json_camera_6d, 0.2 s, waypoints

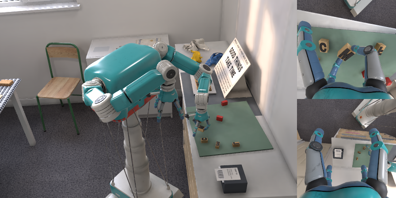R 90 56 1374, 7 81 59, 63 -49 60, 126, tips 0 -73 123, 72 0 123, 0 72 123, -72 0 123. L 317 167 1831, 10 79 61, -81 -29 51, 35, tips 0 25 123, 92 0 112, 0 -24 124, -92 0 112. Base. Camera 1288, -8 -81 -58
{"right": {"position": [0.090, 0.056, 1.374], "rotation": [-0.775, -0.323, 0.542, 0.627, -0.493, 0.603], "gripper": 0.126, "thumb": [0.000, -0.073, 0.123], "index": [0.072, 0.000, 0.123], "middle": [0.000, 0.072, 0.123], "ring": [-0.072, 0.000, 0.123]}, "left": {"position": [0.317, 0.167, 1.831], "rotation": [-0.578, 0.543, -0.609, -0.809, -0.288, 0.512], "gripper": 0.035, "thumb": [0.000, 0.025, 0.123], "index": [0.092, 0.000, 0.112], "middle": [0.000, -0.024, 0.124], "ring": [-0.092, 0.000, 0.112]}, "base": [0.000, 0.000, 0.000]}

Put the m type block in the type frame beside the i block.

{"right": {"position": [0.090, 0.056, 1.374], "rotation": [-0.775, -0.323, 0.542, 0.627, -0.493, 0.603], "gripper": 0.126, "thumb": [0.000, -0.073, 0.123], "index": [0.072, 0.000, 0.123], "middle": [0.000, 0.072, 0.123], "ring": [-0.072, 0.000, 0.123]}, "left": {"position": [0.317, 0.165, 1.830], "rotation": [-0.578, 0.543, -0.609, -0.810, -0.288, 0.512], "gripper": 0.020, "thumb": [0.000, 0.022, 0.122], "index": [0.090, 0.000, 0.114], "middle": [0.000, -0.020, 0.122], "ring": [-0.090, 0.000, 0.113]}, "base": [0.000, 0.000, 0.000]}
